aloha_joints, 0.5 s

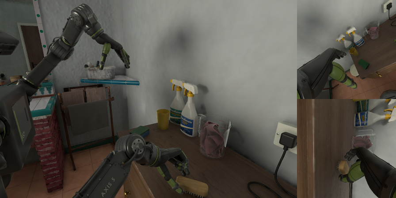R joints 34 59 -25 110 39 -65 -20, 553 -385 33, 42 -52 -74, 78 63 0, 60, tips 15 8 125, 24 84 125, 6 83 125, -10 40 66, -21 39 60. L joints 134 11 -86 74 95 -97 65, 464 -13 369, 0 0 -100, -100 0 0, 96, tips 15 12 123, 21 -106 124, 4 -106 125, -13 -107 122, -28 -104 102. Torso joints 331. Camera 282 -696 427, 43 86 -29, 89 -45 -2
[2.335, 0.184, -1.494, 1.297, 1.658, -1.698, 1.126, 1.00, 0.015, 0.012, 0.123, 0.021, -0.106, 0.124, 0.004, -0.106, 0.125, -0.013, -0.107, 0.122, -0.028, -0.104, 0.102, 0.589, 1.038, -0.441, 1.924, 0.676, -1.127, -0.345, 0.63, 0.015, 0.008, 0.125, 0.024, 0.084, 0.125, 0.006, 0.083, 0.125, -0.010, 0.040, 0.066, -0.021, 0.039, 0.060, 0.331]

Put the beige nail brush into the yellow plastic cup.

[2.335, 0.184, -1.494, 1.298, 1.658, -1.698, 1.126, 1.00, 0.015, 0.012, 0.123, 0.021, -0.106, 0.124, 0.004, -0.106, 0.125, -0.013, -0.107, 0.122, -0.028, -0.104, 0.102, 0.584, 1.036, -0.442, 1.922, 0.671, -1.121, -0.344, 0.51, 0.015, 0.016, 0.125, 0.024, 0.078, 0.125, 0.006, 0.078, 0.125, -0.010, 0.040, 0.065, -0.021, 0.039, 0.060, 0.331]
